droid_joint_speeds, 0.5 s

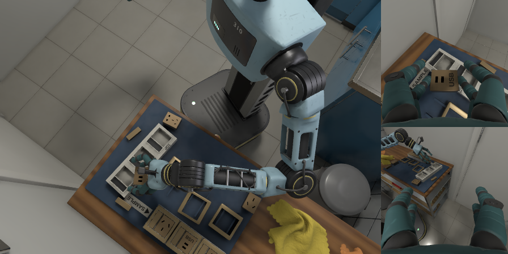R joints -11 43 54 133 -71 93 -121, 359 -299 299, 52 70 -49, 82 -57 5, 112, tips 19 -66 131, 19 66 131, -19 66 131, -19 -66 131. L joints 19 49 -22 116 55 -60 90, 544 189 116, 61 -43 -67, -58 -82 0, 70, tips 19 43 131, 19 -43 131, -19 -34 134, -19 34 134. Torso joints 627. Base. Camera 463 343 987, -15 -23 -96, -86 51 2

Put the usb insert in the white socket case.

[0.00, 0.00, 0.00, 0.00, 0.00, 0.00, 0.00, 0.00, 0.000, 0.000, 0.000, 0.000, 0.000, 0.000, 0.000, 0.000, 0.000, 0.000, 0.000, 0.000, -0.02, -0.37, -0.24, 0.28, -1.08, -0.50, 0.96, 0.38, 0.000, 0.000, 0.000, 0.000, 0.000, 0.000, 0.000, 0.000, 0.000, 0.000, 0.000, 0.000, 0.000, 0.000, 0.000, 0.000]
